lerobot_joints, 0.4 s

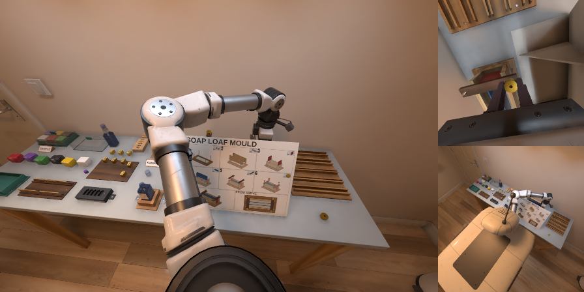R joints -35 109 96 96 72 83 -147, 754 -122 1023, 0 1 -100, -100 4 0, 24. Torso joints 690. Base. Camera 253 8 1486, 73 7 -68, 10 -100 0
{"j1.pos": -34.6, "j2.pos": 108.8, "j3.pos": 95.9, "j4.pos": 95.9, "j5.pos": 72.0, "j6.pos": 83.0, "j7.pos": -146.9, "grip.pos": 22, "t1.pos": 689.6, "forward.pos": 0.0, "left.pos": 0.0, "turn_left.pos": 0.0}

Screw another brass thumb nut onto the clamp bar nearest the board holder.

{"j1.pos": -35.7, "j2.pos": 108.2, "j3.pos": 96.6, "j4.pos": 96.9, "j5.pos": 72.9, "j6.pos": 82.1, "j7.pos": -146.3, "grip.pos": 0, "t1.pos": 689.6, "forward.pos": 0.0, "left.pos": 0.0, "turn_left.pos": 0.0}
